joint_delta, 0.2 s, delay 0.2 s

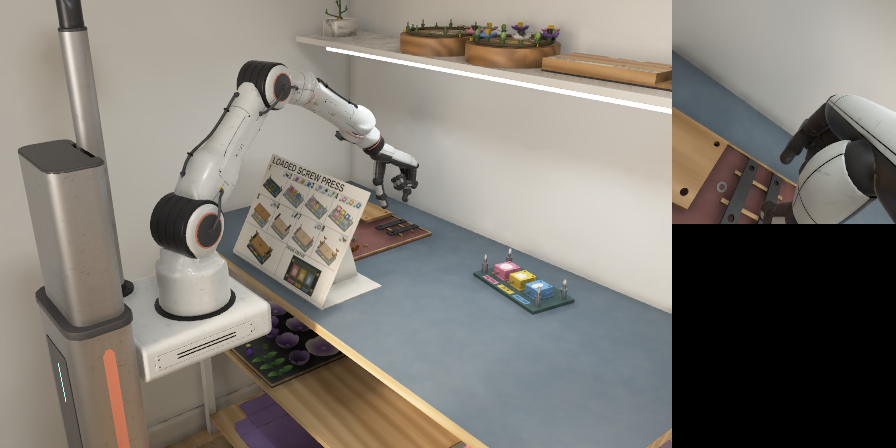R joints -17 41 78 -45 33 40, 818 184 104, 4 -6 -100, 100 -9 5, 33, tips 21 29 176, 21 105 178, 9 61 105, -14 57 94, -31 56 84. Torso joints 517. Base. Camera -478 -1168 799, 57 72 -38, 78 -62 -1

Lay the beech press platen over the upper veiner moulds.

R427558403496557518499t500500500i500499500m500500500r500500500l501500499 B500500500
